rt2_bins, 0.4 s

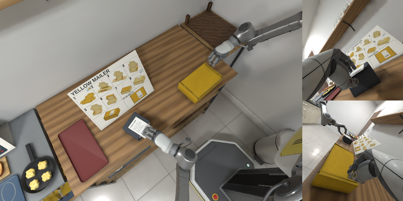R 604 -205 116, 5 25 -97, 18 95 26, 0, tips 18 46 134, 26 57 136, 7 57 134, -12 55 131. L 503 368 81, 72 27 -64, -60 -23 -77, 28, tips 15 -29 134, 25 -73 135, 7 -72 135, -11 -73 131. Base. Camera 311 450 916, 37 -22 -90, -59 -80 -5

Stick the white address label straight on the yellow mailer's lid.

0 128 128 128 128 128 128 254 128 128 128 128 128 128 128 128 128 128 128 128 133 130 127 128 128 128 187 128 128 128 128 128 128 128 128 128 128 129 128 128 128 128
